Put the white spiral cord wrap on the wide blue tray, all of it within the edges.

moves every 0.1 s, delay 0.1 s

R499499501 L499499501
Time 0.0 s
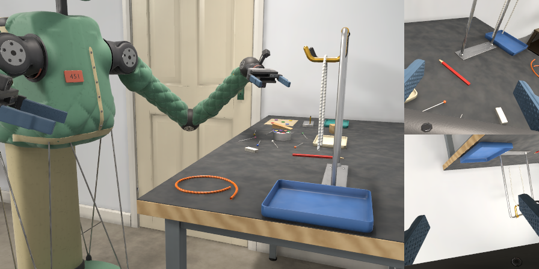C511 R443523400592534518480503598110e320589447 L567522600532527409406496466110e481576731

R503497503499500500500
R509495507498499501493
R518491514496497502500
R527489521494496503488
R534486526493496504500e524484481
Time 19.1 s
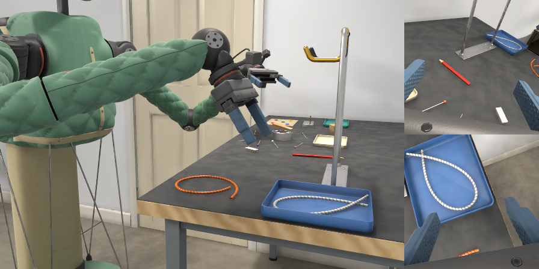C511 R530539441548583472450500413080e388526418 L567522600532527409406496466110e481576731

hold
hold
hold
hold
hold
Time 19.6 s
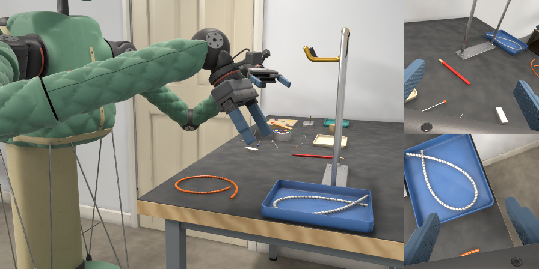C511 R530539441548583472450500413080e388526418 L567522600532527409406496466110e481576731

done
